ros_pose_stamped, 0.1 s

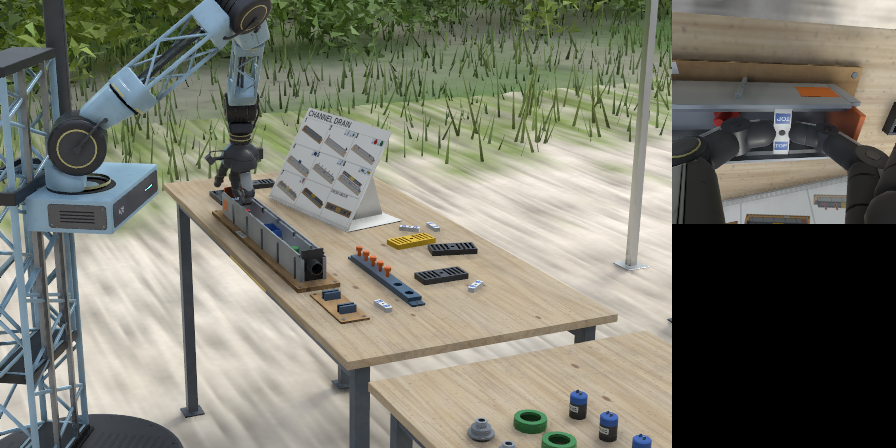R 321 514 64, -5 11 -99, -52 85 12, 11, tips 0 -20 157, 30 123 158, 0 14 160, -30 126 155. Base. Camera 1034 -2410 925, -14 94 -30, 99 15 0
pose: {position: {x: 0.3211, y: 0.5144, z: 0.0638}, orientation: {x: 0.270, y: -0.961, z: -0.059, w: 0.008}}
gripper: {position: 0.0110}
thumb: {thumb_x: 0.0000, thumb_y: -0.0202, thumb_z: 0.1570}
index: {index_x: 0.0303, index_y: 0.1231, index_z: 0.1583}
middle: {middle_x: 0.0000, middle_y: 0.0140, middle_z: 0.1600}
ring: {ring_x: -0.0303, ring_y: 0.1262, ring_z: 0.1552}
base: {forward: 0.0000, left: 0.0000, turn_left: 0.000}

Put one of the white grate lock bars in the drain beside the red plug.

pose: {position: {x: 0.3215, y: 0.5140, z: 0.0641}, orientation: {x: 0.270, y: -0.961, z: -0.059, w: 0.007}}
gripper: {position: 0.0000}
thumb: {thumb_x: 0.0000, thumb_y: -0.0167, thumb_z: 0.1561}
index: {index_x: 0.0303, index_y: 0.1235, index_z: 0.1587}
middle: {middle_x: 0.0000, middle_y: 0.0079, middle_z: 0.1570}
ring: {ring_x: -0.0303, ring_y: 0.1261, ring_z: 0.1553}
base: {forward: 0.0001, left: 0.0000, turn_left: 0.000}
